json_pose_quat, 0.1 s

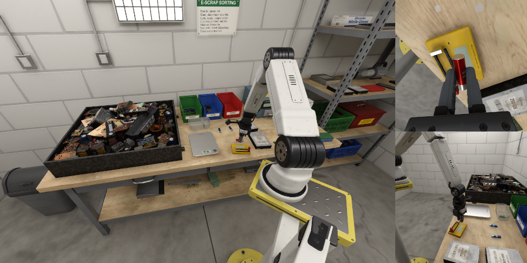R 362 -357 839, 8 3 -100, 33 -94 0, 13. Camera 159 408 1461, 45 -66 -60, -83 -56 0
{"arm": {"position": [0.362, -0.357, 0.839], "rotation": [0.009, -0.985, -0.169, -0.041], "gripper": 0.013}}

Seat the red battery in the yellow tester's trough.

{"arm": {"position": [0.338, -0.339, 0.834], "rotation": [0.014, -0.965, -0.258, -0.041], "gripper": 0.000}}
